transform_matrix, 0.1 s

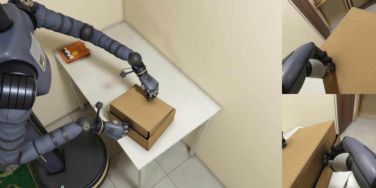R 416 -188 923, 54 46 -71, 65 -76 0, 0, tips 15 43 124, 21 53 125, 4 50 125, -13 51 122, -27 53 109. L 572 -73 939, -1 -17 -98, -51 85 -14, 0, tips 14 -45 123, 21 -54 125, 4 -50 125, -12 -51 121, -28 -53 110. Base. Camera 347 -730 1933, 16 56 -81, 96 -27 0
right matrix: 0.539 0.650 0.536 0.416 0.459 -0.760 0.460 -0.188 0.706 -0.001 -0.708 0.923; gripper: 0.000; thumb: 0.015 0.043 0.124; index: 0.021 0.053 0.125; middle: 0.004 0.050 0.125; ring: -0.013 0.051 0.122; little: -0.027 0.053 0.109
left matrix: -0.860 -0.510 -0.008 0.572 -0.501 0.848 -0.172 -0.073 0.095 -0.144 -0.985 0.939; gripper: 0.000; thumb: 0.014 -0.045 0.123; index: 0.021 -0.054 0.125; middle: 0.004 -0.050 0.125; ring: -0.012 -0.051 0.121; little: -0.028 -0.053 0.110
base: 0.000 0.000 0.000

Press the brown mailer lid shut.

right matrix: 0.538 0.650 0.537 0.417 0.459 -0.760 0.460 -0.187 0.707 -0.001 -0.708 0.921; thumb: 0.016 0.046 0.123; index: 0.021 0.052 0.125; middle: 0.004 0.049 0.125; ring: -0.013 0.052 0.122; little: -0.028 0.053 0.109
left matrix: -0.861 -0.509 -0.010 0.571 -0.500 0.849 -0.169 -0.074 0.095 -0.140 -0.986 0.936; thumb: 0.014 -0.046 0.122; index: 0.021 -0.052 0.125; middle: 0.004 -0.049 0.125; little: -0.028 -0.052 0.110
